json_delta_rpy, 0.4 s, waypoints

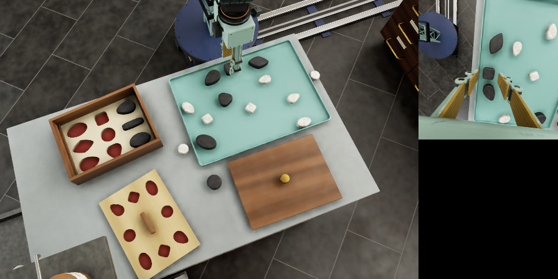R 623 -192 70, 0 0 -100, 100 -3 0, 62. Camera 1200 -471 1083, -31 10 -94, 35 94 -2

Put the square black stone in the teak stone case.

{"arm": {"position": {"x": 0.8, "y": 0.4, "z": -28.9}, "rotation": {"roll": 0.1, "pitch": 0.0, "yaw": -0.5}}}
